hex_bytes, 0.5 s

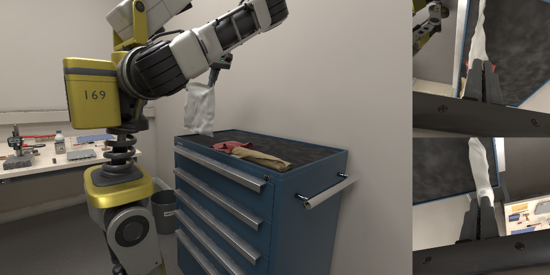R 23 -61 880, -25 90 35, -82 0 -57, 2. L -111 -61 1067, 18 95 -25, 81 -1 58, 2. Base. Camera 614, 0 20 98, 100 0 0

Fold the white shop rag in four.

8668EF8C1800800800F928427128C18198037F7F90800800800
